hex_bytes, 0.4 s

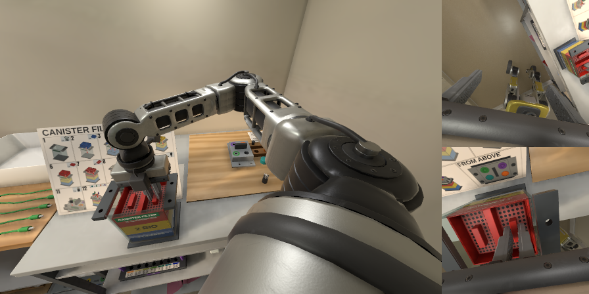R -181 352 238, 0 100 0, 99 0 17, 11. L -365 89 -42, 0 100 0, 59 0 81, 110. Base. Head -54 38. Camera 506, 0 61 79, 100 0 0

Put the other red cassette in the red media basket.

7FE802829800800800FFF800800800800800800000800800800800800
